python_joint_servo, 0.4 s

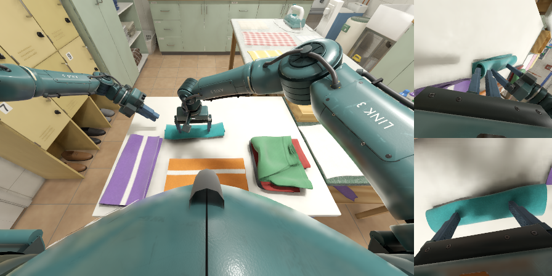R joints 94 -6 -124 62 -77 58 62, 530 53 857, 15 1 -99, -7 100 0, 110. L joints 95 35 -136 58 -8 60 165, 565 217 895, -1 -69 -73, 2 -73 69, 12. Torso joints 413. Base. Head 0 52. Camera 105 0 1335, 62 0 -78, 0 -100 0
right.servo_j([1.633, -0.112, -2.163, 1.079, -1.347, 1.009, 1.087])
right.gripper.move(0.110)
left.servo_j([1.666, 0.615, -2.380, 1.013, -0.144, 1.050, 2.880])
left.gripper.move(0.012)
torso.move(0.413)
base.move(0.000, 0.000, 0.000)
head.move(-0.001, 0.901)

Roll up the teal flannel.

right.servo_j([1.618, -0.117, -2.168, 1.065, -1.351, 1.002, 1.083])
left.servo_j([1.652, 0.616, -2.363, 0.982, -0.157, 1.072, 2.880])
torso.move(0.412)
